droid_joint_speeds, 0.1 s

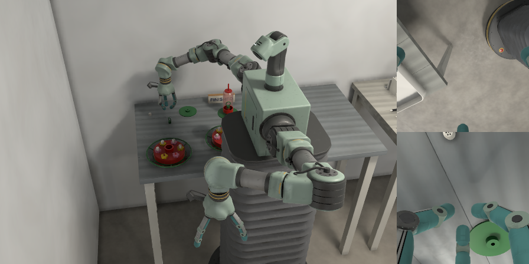R joints 59 78 -83 66 -108 78 -73, 374 -656 64, 0 1 -100, -80 -61 -1, 25, tips 0 -20 147, 18 10 147, -18 10 147. L joints 5 110 0 128 -101 98 -84, 303 421 317, 0 0 -100, 0 -100 0, 142, tips 0 82 147, 71 -41 147, -71 -41 147. Torso joints 486. Base. Camera 474 1263 1352, -11 -79 -61, -99 15 -2

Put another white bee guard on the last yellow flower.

[-0.03, -0.02, 0.01, -0.15, 0.07, 0.00, -0.15, 0.82, 0.000, 0.000, 0.000, 0.000, 0.000, 0.000, 0.000, 0.000, 0.000, 0.00, 0.00, 0.00, 0.00, 0.00, 0.00, 0.00, 0.00, 0.000, 0.000, 0.000, 0.000, 0.000, 0.000, 0.000, 0.000, 0.000, 0.000, 0.000, 0.000, 0.00]
